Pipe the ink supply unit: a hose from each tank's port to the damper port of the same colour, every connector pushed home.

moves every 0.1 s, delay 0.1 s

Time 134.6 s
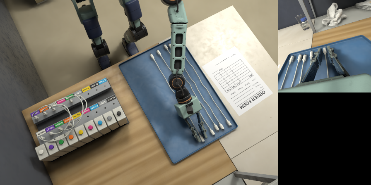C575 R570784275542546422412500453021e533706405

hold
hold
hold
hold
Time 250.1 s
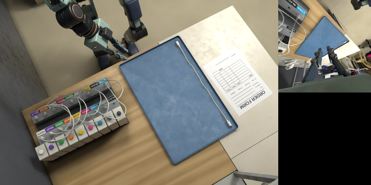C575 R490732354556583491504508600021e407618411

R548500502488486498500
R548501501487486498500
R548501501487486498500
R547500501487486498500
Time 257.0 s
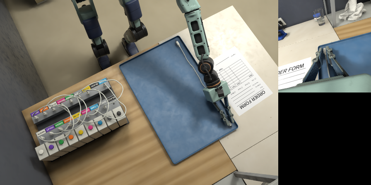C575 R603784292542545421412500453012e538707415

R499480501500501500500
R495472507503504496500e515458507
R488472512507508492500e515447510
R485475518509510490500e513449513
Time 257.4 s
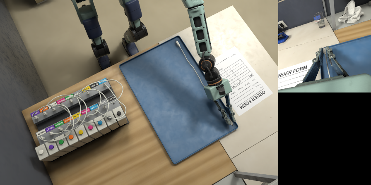C575 R601775294541546421410505456012e544692418

R483479520510511489500e509453514
R483481520511511488500
R483482519511511488500
R482482519510512488500
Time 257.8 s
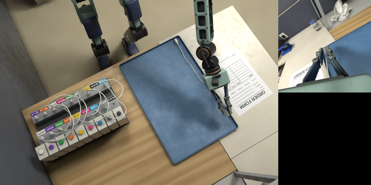C575 R594765303537550422407527473012e547671423

R482482519510512489500
R483481520510512488500
R482481519510512488500
R482481519510511488500
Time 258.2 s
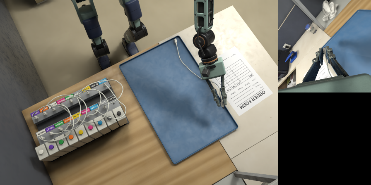C575 R587757312533555424411546495012e545654426

R482481518511511488500
R482481518511512488500
R482481519510512488500
R482482518510512488500
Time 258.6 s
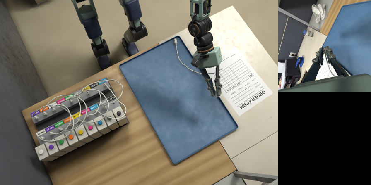C575 R579749321531561427422560517012e538637426

R481483517510512488500
R480485515510512489500
R480486515510512489500e476471495
R480487513510512489500
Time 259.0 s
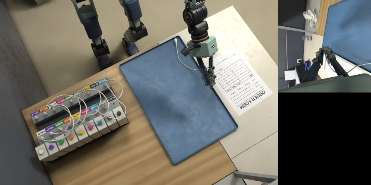C575 R571742329530565430439569539012e528623425

R478489511509512489500
R478491510509513490500
R478492509509513490500
R477494508509513490500
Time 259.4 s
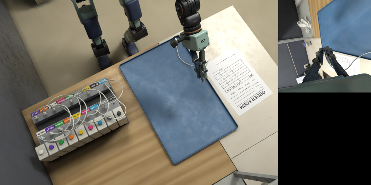C575 R563738334528569434457571556012e521616424

R476495506509514491500
R475497505510514491500
R475499504509513491500
R474500502509514491500
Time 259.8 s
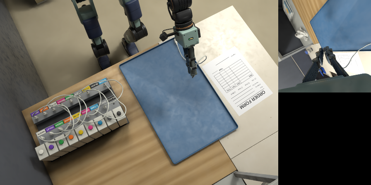C575 R551735337525575438484566573012e509608421

R474501501509514492500
R473503500509515492500
R472504497509515492500
R471506497509514493500
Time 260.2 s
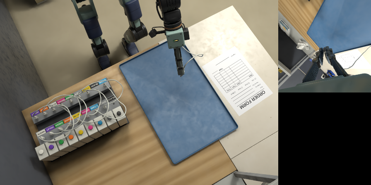C575 R541736338523578442507558581012e503605417

R471506496509515493500
R471507495509515493500
R471508495509515493500
R470508494509515492500
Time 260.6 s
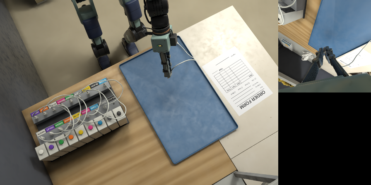C575 R528738336519584448531545584012e494604411

R470509494508515492500
R470510494508515493500
R470510493508515493500
R469511492508515492500
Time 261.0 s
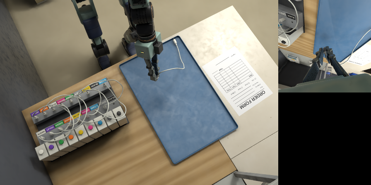C575 R513743334518588456558527577012e480605402

R469512491507515492500
R469514489506516492500
R469517487506516492500
R467521483504516492500
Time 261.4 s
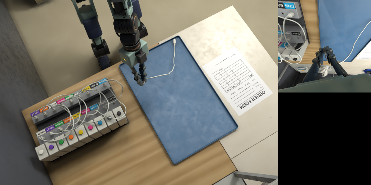C575 R500749330519590461577512563012e466609393

R466523479502516492500
R465519479501512494500
R464512478500507496500
R465505479
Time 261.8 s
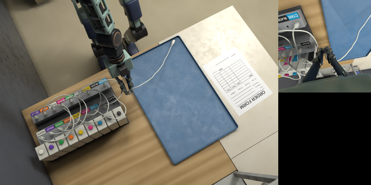C575 R485757321520590460589501546012e449618385

R468501482
R475500487500501500500
R483500491
R492500495
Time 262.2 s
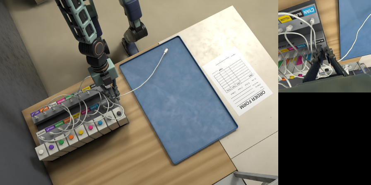C575 R474758315521589460589500545012e442620385

hold
R500500500500500501500
hold
hold
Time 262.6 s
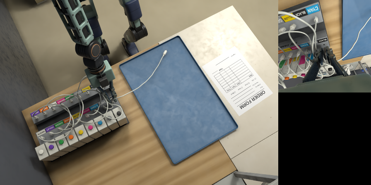C575 R471758313520589459590501544012e442621385

hold
hold
hold
R500505501500500499500
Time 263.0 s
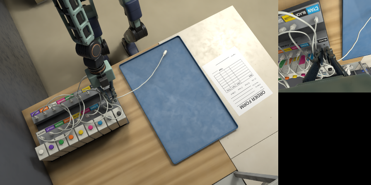C575 R472758313519589459590501544012e442621385

R500509502
R500510501
R499509501500500499500
R499509501
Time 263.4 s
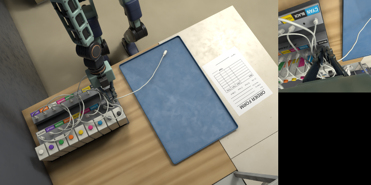C575 R472761314520589459590500545012e440623383

R499510501
R500514502
R500518503
R500522503
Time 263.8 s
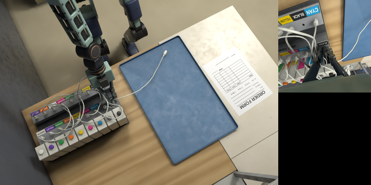C575 R471763314521588458590500545012e437626382

R500522503
R500522504
R500521504
R500514503
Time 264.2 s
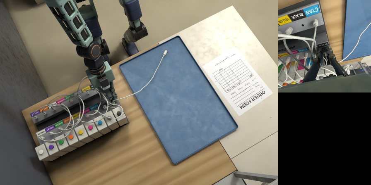C575 R472765314522587456590501545013e434628381

R500506502
R500501501504500501500
R500496500
R500495500
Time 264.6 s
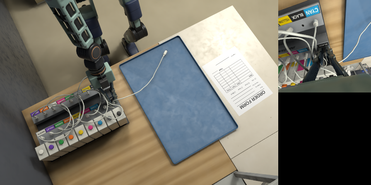C575 R472765314521588458590500545012e437627381

hold
hold
R500495500499500500510
R500495500499500500509
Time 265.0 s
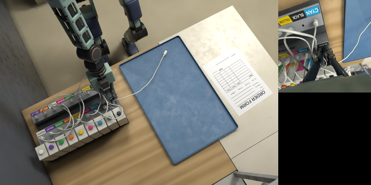C575 R472765314521589460590499545012e439626381

hold
hold
hold
hold
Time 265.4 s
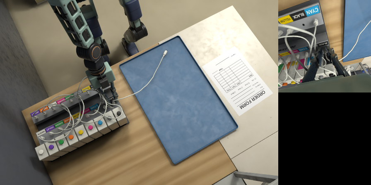C575 R472764314521589459590500544022e438625382

hold
hold
R498491504
R496480508501500500500
R494466513502501499500
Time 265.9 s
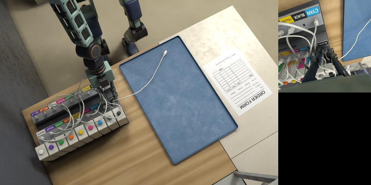C575 R471760315521589459590499545022e439621385

R494457517504502498500
R496454521509504496500e521462534
R499456523513506494500e529467531
R504462522515506493500
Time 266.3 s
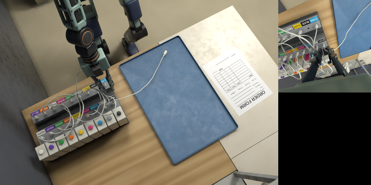C575 R469743323523591466591492540022e443610395

R506469522516507493500
R510477523517507494500
R514485524517506495500
R518492525518506496500
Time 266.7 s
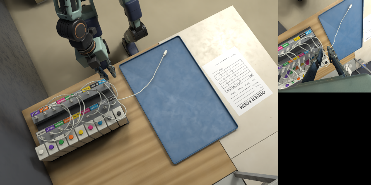C575 R472730333530594485593475526022e452602404

R520496525518506497500
R522500526518506497500
R523503525518506497500
R525505525518505497500
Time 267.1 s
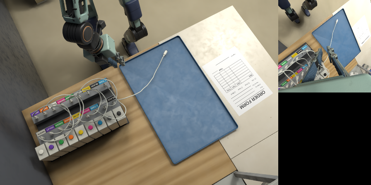C575 R481729344534594508593465509022e456602403

R526507524517505497500
R527509524517505498500
R527510524518505498500
R527513522518505499500
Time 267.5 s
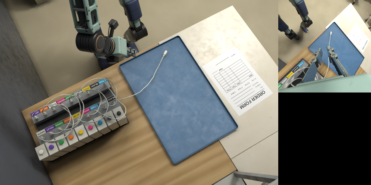C575 R493732354539588529592462492022e460606396

R527514520518505500515
R528516519518505500500
R528518518517505501500
R528520516517505502500
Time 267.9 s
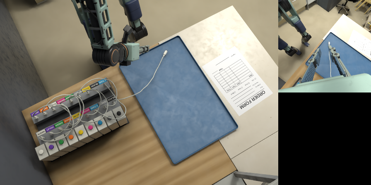C575 R507740364542575551591468473036e466619383

R528522515518505502500
R528525513518504503500
R528526511517504503500
R529527510517504504500
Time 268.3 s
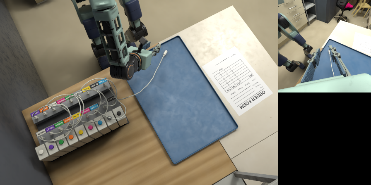C575 R519750370542561567590481460037e473636372

R528527509517504504500
R527530509516503504500
R523533509513503503500
R516535506509503502500
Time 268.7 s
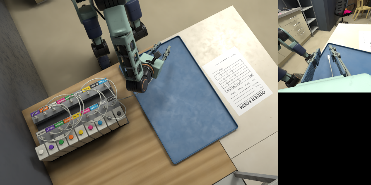C575 R531763374542545579589498454037e481660365

R508533503504502501500
R503526501
R501518500
R499509500
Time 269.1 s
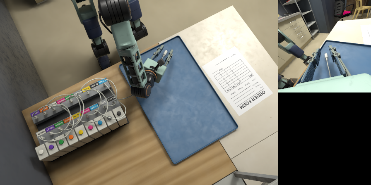C575 R533775375543543580588500453037e483672364

hold
hold
hold
hold
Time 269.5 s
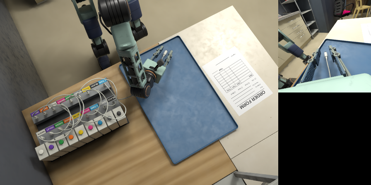C575 R533776375543543579588500452037e483673364

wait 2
R499507500499500500485
R498513501
R499514501499500501500
R500512501
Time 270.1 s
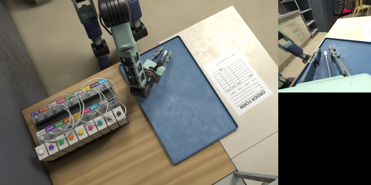C575 R532779375543544579588500452021e483675364

R500510500
R499509500
R500506500
R500502500
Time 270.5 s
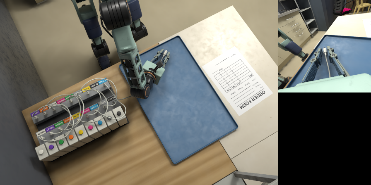C575 R532783375543544579588500452022e483679364

hold
R500500500500500500479
hold
hold
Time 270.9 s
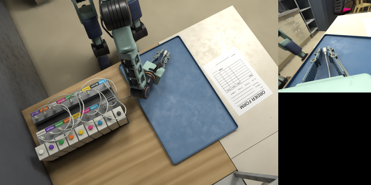C575 R532783375543544579588500452015e483679364

hold
hold
hold
hold
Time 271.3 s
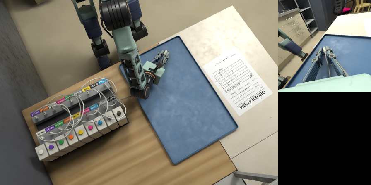C575 R532783375543544579588500452013e483679364

hold
R500490500
R498480500499499500500
R490472498494498499500
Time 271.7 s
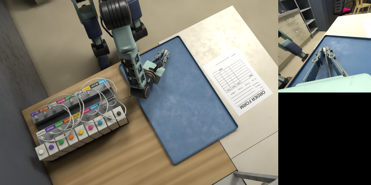C575 R532781375543545579588500452012e483677364

R481470498489496499500
R475472497485495499500
R473476497483494499500
R472479496482493499500
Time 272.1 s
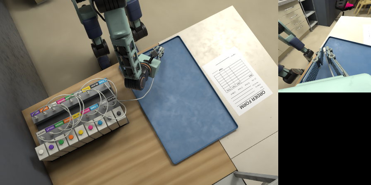C575 R522767374539561569591488460012e478649368

R472479496483494500500
R471478496483494500500
R472478497483494499500
R472479496482493499500
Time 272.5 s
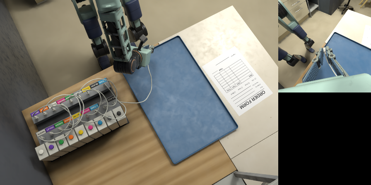C575 R511759373534576556593479471012e474633374

R472480496483494500500
R471481495483494500500
R471483495483493500500
R471485494483493500500
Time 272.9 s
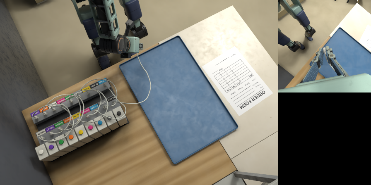C575 R497750371530589534595472488012e466611391

R469488493483493501500
R468491493483492501500
R469495492484491502500
R468500490484491502500
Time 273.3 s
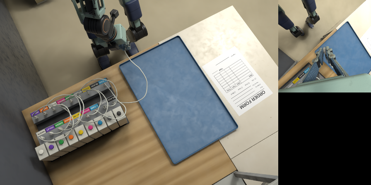C575 R485746368527595515596472505012e461604400

R467505488484491503500
R466512487485491504500
R466518486485490505500
R463525484485489507500
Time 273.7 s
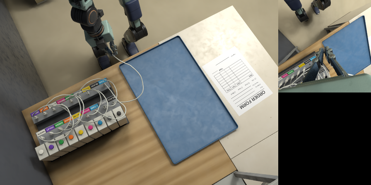C575 R468751362521598494595482527012e450602403

R463528482486490507500
R467527478486491506500
R471524473486492504500
R482516467487495501500
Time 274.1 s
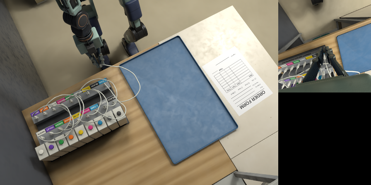C575 R455761355515596478591495541012e437609398

R492508463489498498500
R497504462491499497500
R499503464492500496500
R500502472494500496500
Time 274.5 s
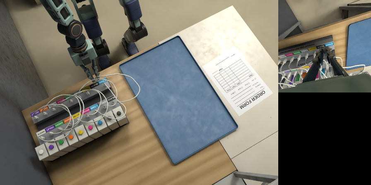C575 R452765339518592464589500545012e422619395

R500501482496500497500
R500500491
hold
R500500500
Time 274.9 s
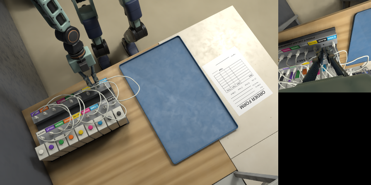C575 R451765332521589460589499545012e416625394

hold
hold
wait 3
R499505500499500500500
R498509501
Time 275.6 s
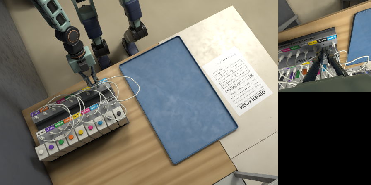C575 R451766332521589459589499545012e415626394

R499510501
R499509501
R500508501
R500509501
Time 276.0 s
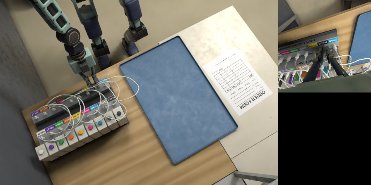C575 R451770332521589459589500545012e413629393

R500513502
R500516502
R500519502
R500520503
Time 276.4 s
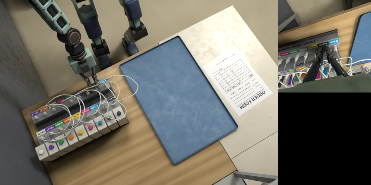C575 R451772332522587456589500545012e410632392

hold
hold
R500510502
R500504501
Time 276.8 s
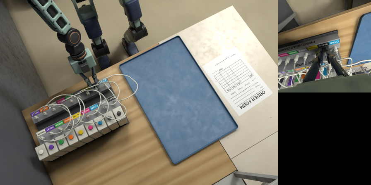C575 R451773332522587457589500545012e410633392

R500499501
R500495500
R500494500
hold
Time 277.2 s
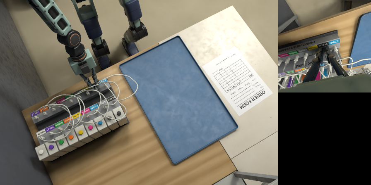C575 R451773332521589460589499545012e413631391

hold
R500494501499500500510
R500494501499500500509
hold
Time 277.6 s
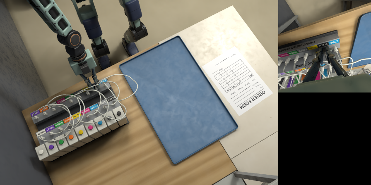C575 R451771332521589459589500545019e414630391

hold
R500502500
hold
hold
